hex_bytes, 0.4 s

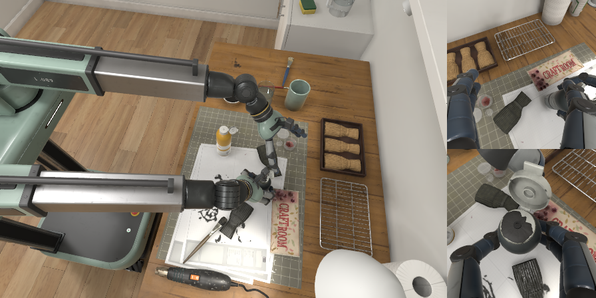R 123 776 281, 48 79 39, 63 0 -78, 43, tips 0 -33 145, 12 26 147, -12 28 146. L 197 688 357, 57 73 -37, -60 6 -80, 126, tips 0 75 145, 12 -74 147, -12 -74 147. Camera 875, 0 88 47, 100 0 0

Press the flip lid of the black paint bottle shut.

800800800800800800C618008008008008008008008008007478F4780800800800000800800800800800800800800800
